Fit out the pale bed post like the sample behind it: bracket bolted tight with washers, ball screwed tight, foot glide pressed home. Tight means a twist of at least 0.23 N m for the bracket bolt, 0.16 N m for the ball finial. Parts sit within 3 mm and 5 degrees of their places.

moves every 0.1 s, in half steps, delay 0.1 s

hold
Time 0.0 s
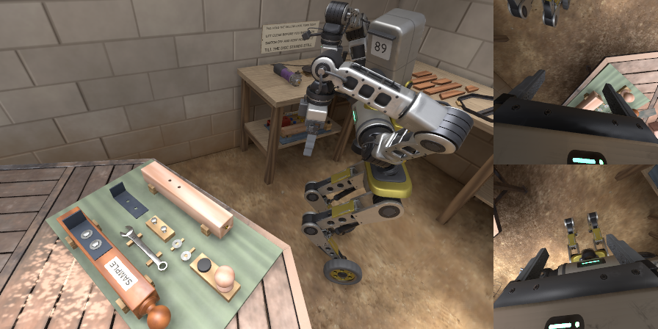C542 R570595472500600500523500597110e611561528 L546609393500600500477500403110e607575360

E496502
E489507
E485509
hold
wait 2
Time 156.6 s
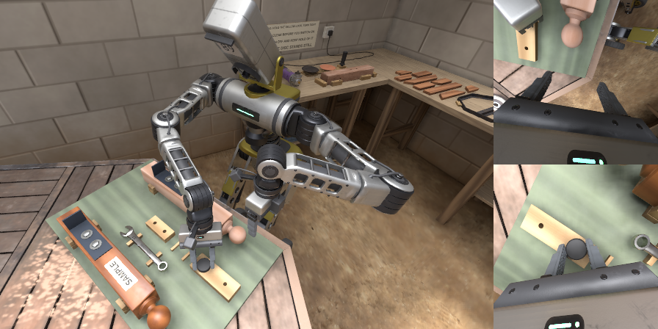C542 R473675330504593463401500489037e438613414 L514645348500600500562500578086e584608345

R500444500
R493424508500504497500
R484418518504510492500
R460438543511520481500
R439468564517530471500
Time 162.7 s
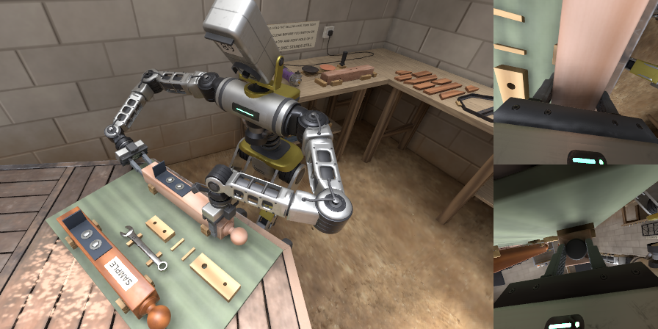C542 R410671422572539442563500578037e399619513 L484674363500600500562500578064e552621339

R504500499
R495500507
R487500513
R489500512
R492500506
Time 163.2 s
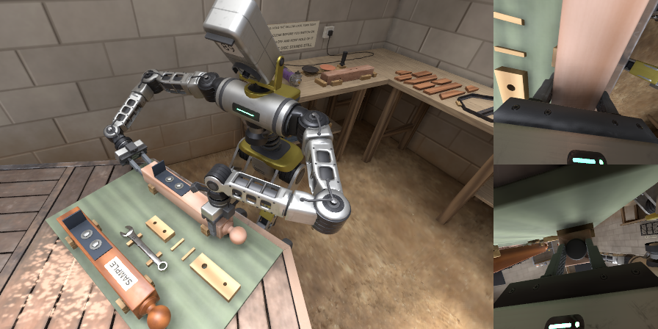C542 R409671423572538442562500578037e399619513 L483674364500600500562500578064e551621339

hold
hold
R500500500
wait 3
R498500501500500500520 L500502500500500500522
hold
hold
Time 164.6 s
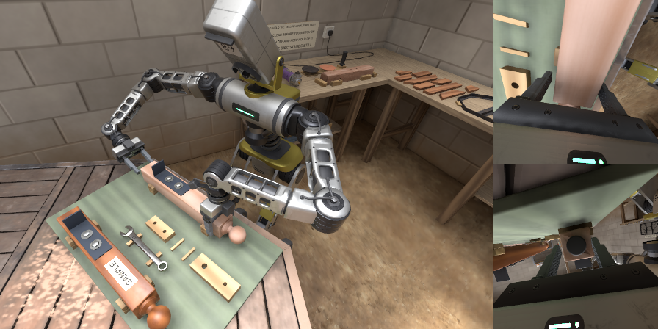C542 R404669427572538442562500578057e400619514 L483669364500600500562500578086e550620339

R469438525 L515414490
R477446519 L531420478
R486466511 L539432469
R495484504 L533450474
L522468482e527476502
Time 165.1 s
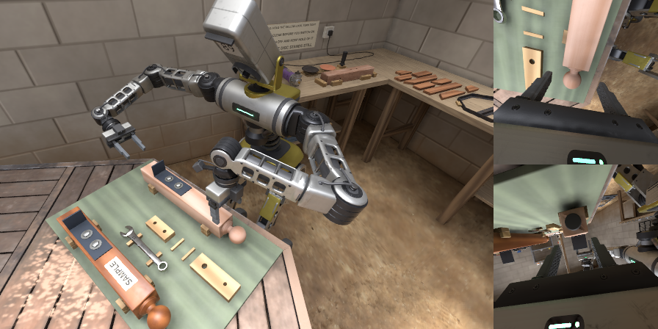C542 R398656432572538442562500578057e401615518 L490648359500600500562500578086e556610338

L509486492e514478502
Le503492500
R500500500
hold
hold
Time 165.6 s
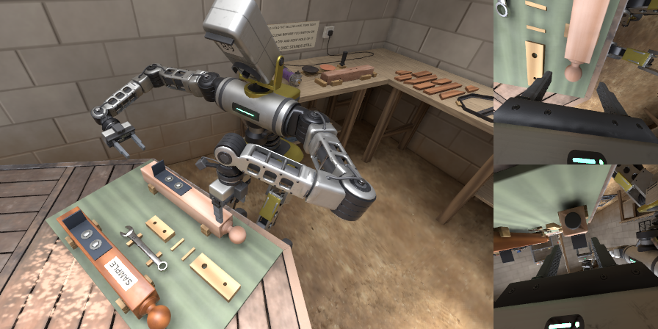C542 R398656432572538442562500578057e401615518 L492645358500600500562500578086e559606339

hold
L499500498
hold
hold
hold
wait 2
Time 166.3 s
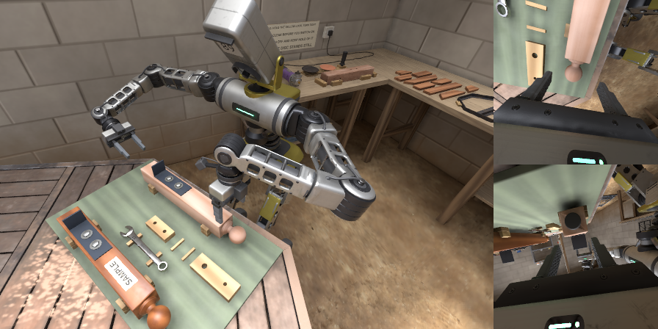C542 R398656432572538442562500578057e401615518 L491645358500600500562500578086e559607338

hold
hold
hold
hold
hold
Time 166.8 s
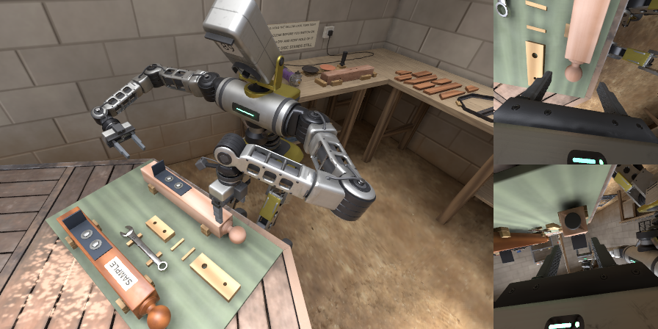C542 R398656432572538442562500578057e401615518 L491645358500600500562500578086e559607338

done
